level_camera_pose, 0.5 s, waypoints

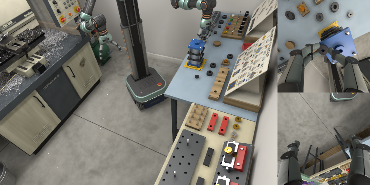R -315 768 1083, 7 99 -10, 91 -2 42, 126, tips 0 -75 146, 12 74 147, -12 74 147. L 349 805 1187, 0 100 0, -88 0 -48, 19, tips 0 18 145, 12 -18 147, -12 -18 146. Base. Camera 1866, -11 74 66, 99 15 0
R421692521507599490591498542126t500500500i500500500m500500500 L587701547500600500412500452019t500500500i500500500m500500500 B500500500

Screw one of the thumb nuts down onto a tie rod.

L587704546500600500412500452004t500491497i500507498m500507498
